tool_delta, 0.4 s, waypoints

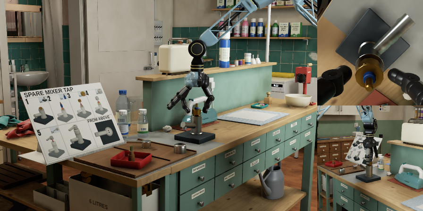R 176 337 1859, 0 100 1, -100 0 2, 54, tips 0 -40 175, 30 125 157, 0 38 178, -30 124 157. Camera 482, 0 17 99, 100 0 0

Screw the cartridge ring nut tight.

R501499500500501411501t500500500i500500500m500500500r500500500
